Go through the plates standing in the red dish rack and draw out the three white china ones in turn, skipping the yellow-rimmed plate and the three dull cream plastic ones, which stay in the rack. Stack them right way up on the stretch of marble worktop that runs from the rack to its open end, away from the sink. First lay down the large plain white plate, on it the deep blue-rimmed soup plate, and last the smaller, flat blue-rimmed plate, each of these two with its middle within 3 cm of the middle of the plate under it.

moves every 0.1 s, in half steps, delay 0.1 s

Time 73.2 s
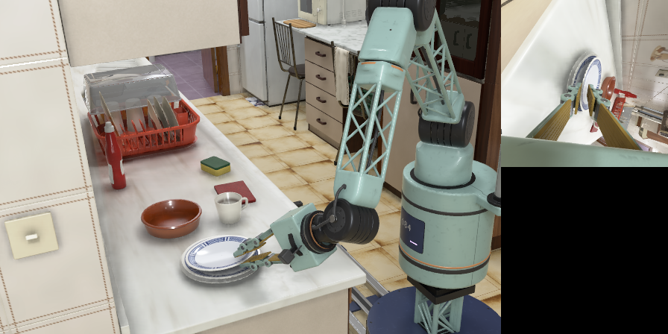C524 R488695543436556552456417535016e578551558

R498496502478498474500
R500496500478498474500
R502494498480500475500
R505496497480500475500
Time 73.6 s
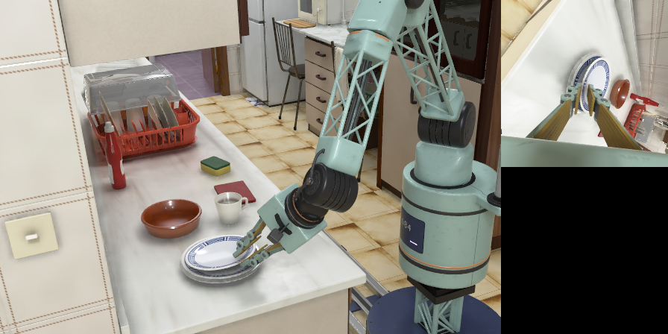C524 R488694544447573543443432546016e577542570

R507496495480500475500
R507494491485500481500
R512494488490500486500
R521486483493500493500
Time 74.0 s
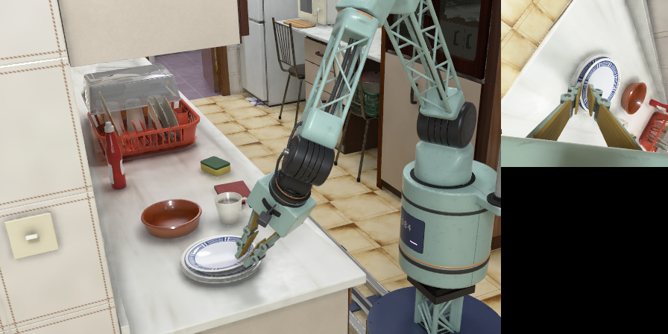C524 R489693543459585533433448553016e575536579

R527470482496500497523
R537444479
R541422480500500500540
R545410483500500498538
